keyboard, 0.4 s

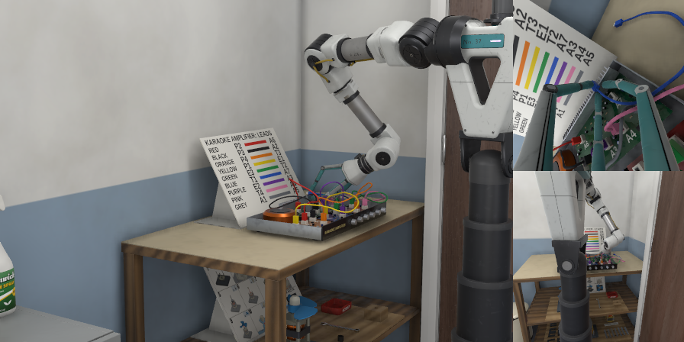R 192 445 2467, -71 53 47, 44 85 -29, 20, tips 0 -18 200, 14 7 199, -14 7 199. Base. Camera 1345, 0 15 99, 100 0 0

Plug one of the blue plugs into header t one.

> f2 s1 j1 z3
